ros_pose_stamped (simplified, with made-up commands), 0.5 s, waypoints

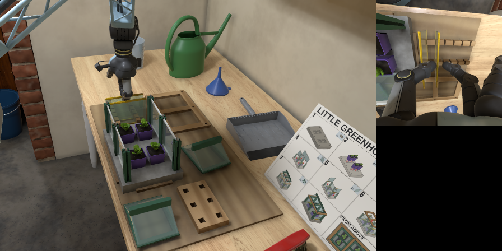R 552 465 131, 0 11 -99, -3 99 11, 13, tips 0 -19 175, 30 125 157, 0 18 178, -30 124 157. Base. Camera 339 -653 787, 33 75 -57, 93 -36 6
pose: {position: {x: 0.5520, y: 0.4651, z: 0.1310}, orientation: {x: 0.014, y: -0.998, z: -0.057, w: 0.001}}
gripper: {position: 0.0134}
thumb: {thumb_x: 0.0000, thumb_y: -0.0191, thumb_z: 0.1754}
index: {index_x: 0.0303, index_y: 0.1246, index_z: 0.1571}
middle: {middle_x: 0.0000, middle_y: 0.0176, middle_z: 0.1785}
ring: {ring_x: -0.0303, ring_y: 0.1242, ring_z: 0.1569}
base: {forward: 0.0000, left: 0.0000, turn_left: 0.000}

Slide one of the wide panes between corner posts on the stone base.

pose: {position: {x: 0.5521, y: 0.4653, z: 0.1311}, orientation: {x: 0.010, y: -0.998, z: -0.058, w: 0.000}}
gripper: {position: 0.0035}
thumb: {thumb_x: 0.0000, thumb_y: -0.0150, thumb_z: 0.1760}
index: {index_x: 0.0303, index_y: 0.1250, index_z: 0.1573}
middle: {middle_x: 0.0000, middle_y: 0.0112, middle_z: 0.1780}
ring: {ring_x: -0.0303, ring_y: 0.1235, ring_z: 0.1575}
base: {forward: -0.0005, left: 0.0000, turn_left: 0.000}
